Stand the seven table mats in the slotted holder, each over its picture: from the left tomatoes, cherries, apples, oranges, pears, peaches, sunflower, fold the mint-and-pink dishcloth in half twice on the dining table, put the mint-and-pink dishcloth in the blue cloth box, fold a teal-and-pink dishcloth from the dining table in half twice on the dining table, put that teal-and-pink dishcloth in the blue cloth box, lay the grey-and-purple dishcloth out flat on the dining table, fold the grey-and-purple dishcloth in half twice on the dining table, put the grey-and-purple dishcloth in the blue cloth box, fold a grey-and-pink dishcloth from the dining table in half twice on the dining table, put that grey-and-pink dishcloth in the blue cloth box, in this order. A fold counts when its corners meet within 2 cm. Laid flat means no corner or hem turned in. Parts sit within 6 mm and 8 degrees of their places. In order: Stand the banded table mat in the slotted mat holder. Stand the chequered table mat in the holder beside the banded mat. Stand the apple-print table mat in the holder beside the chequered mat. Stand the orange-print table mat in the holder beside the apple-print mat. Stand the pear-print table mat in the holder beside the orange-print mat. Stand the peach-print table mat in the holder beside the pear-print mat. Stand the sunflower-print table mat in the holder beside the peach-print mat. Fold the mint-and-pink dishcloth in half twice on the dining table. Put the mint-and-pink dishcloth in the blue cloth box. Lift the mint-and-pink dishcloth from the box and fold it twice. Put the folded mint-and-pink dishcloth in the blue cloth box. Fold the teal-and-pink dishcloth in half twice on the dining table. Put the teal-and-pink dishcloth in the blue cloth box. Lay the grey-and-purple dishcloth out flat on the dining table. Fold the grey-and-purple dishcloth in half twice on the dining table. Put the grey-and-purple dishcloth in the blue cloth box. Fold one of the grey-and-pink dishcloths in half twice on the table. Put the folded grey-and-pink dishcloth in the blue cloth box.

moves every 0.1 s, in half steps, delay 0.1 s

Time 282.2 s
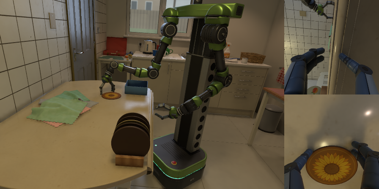C521 R433639611501600501572499569101t500441645i512558646m488558646e530595631 L537642536401500516500600500036t500527646i512474647m488474647e657583566

R529498459500492500500
R543500443502488500500
R548500439502486500500
R550500440500484500500
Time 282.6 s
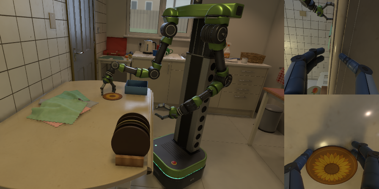C521 R437639604501600501569499572101t500441645i512558646m488558646e534596630 L536642536401500516500600500036t500527646i512474647m488474647e657583566

R550500440500484500500
R547500441500484500500t500500501
R547500441500484498500
R547500441500484498500
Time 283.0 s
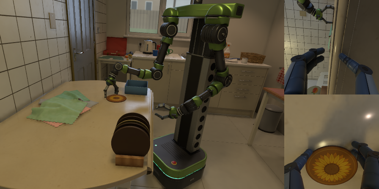C521 R445639594500600502562499579101t500440646i512558646m488558646e538597629 L537642536401500516500600500036t500527646i512474647m488474647e657583566

R549500442500484498500
R551500442500482500500t500501500
R551502442500482500500
R551502444500482500500
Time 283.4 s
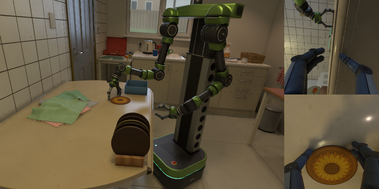C521 R453639583500600502554499584101t500440646i512558646m488558646e542597629 L537642536401500516500600500036t500527646i512474647m488474647e657583566

R551500446500484498500
R548500449500484498500
R548502451500486498500
R548502455498486500500t500501499
